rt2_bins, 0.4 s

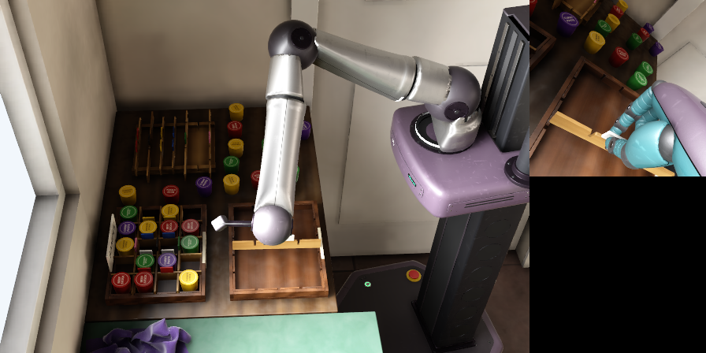R 470 71 87, -1 -8 -100, -25 -97 8, 0, tips 15 42 124, 16 55 125, 7 45 63, -10 43 56, -22 42 50. Base. Camera 687 1018 1287, -15 -68 -72, -98 22 0

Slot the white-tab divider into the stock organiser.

0 128 128 118 128 128 128 254 128 128 128 128 128 128 128 128 128 128 128 128 128 128 128 128 128 128
